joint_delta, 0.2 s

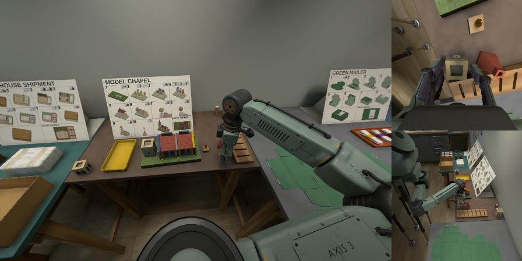R joints 88 98 -77 123 104 -96 -38, 579 -164 892, 0 0 -100, 97 -25 0, 61. Torso joints 611. Base. Head -5 43. Camera 239 -7 1346, 73 -7 -68, -9 -100 0

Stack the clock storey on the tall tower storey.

R501495494504492503501500
